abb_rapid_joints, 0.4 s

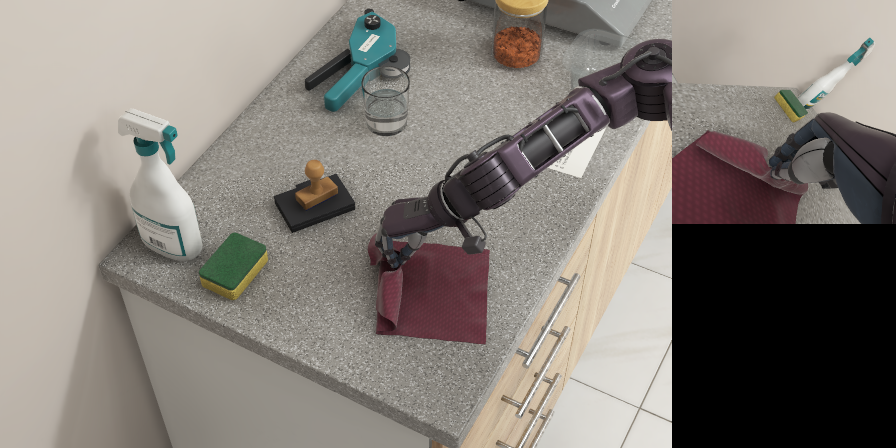R joints 63 83 -79 100 44 -46 61, 499 -451 973, 14 -6 -99, 92 -37 15, 0, tips 11 35 105, 19 43 105, 6 45 106, -9 36 47, -18 35 43. Torso joints 717. Camera 757 489 2144, -12 -66 -75, -97 24 -5
MoveAbsJ [63.4,82.8,-78.7,100.4,43.6,-45.5,61.1], vmax, fine, tool0;
g_MoveTo 0.0;
Set_thumb [11.3,34.9,105.4];
Set_index [19.5,42.7,105.4];
Set_middle [5.6,45.2,105.9];
Set_ring [-8.5,35.9,46.8];
Set_little [-18.3,35.1,42.5];
Set_torso [716.6];

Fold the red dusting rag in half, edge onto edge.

MoveAbsJ [58.4,90.2,-80.3,114.0,29.7,-45.1,76.6], vmax, fine, tool0;
Set_thumb [13.8,53.4,98.1];
Set_index [17.5,35.0,102.2];
Set_middle [4.6,36.0,101.4];
Set_ring [-9.0,35.3,47.3];
Set_little [-17.8,34.8,42.8];
